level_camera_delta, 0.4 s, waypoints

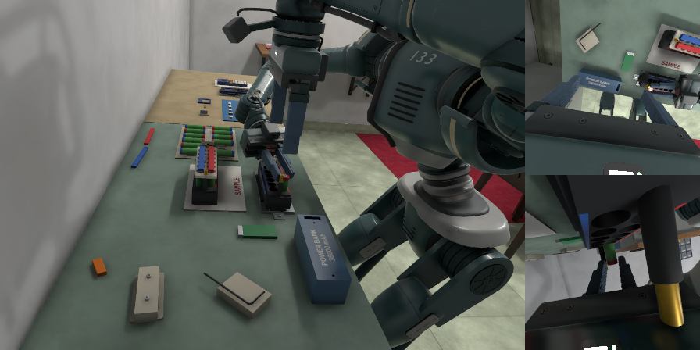R 82 338 675, 41 37 -83, 90 0 45, 22. L 50 178 499, 0 100 0, -12 0 99, 110. Base. Camera 417, 5 46 89, 99 -11 0

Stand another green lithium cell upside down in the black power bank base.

R481485521511490509500 L500500500
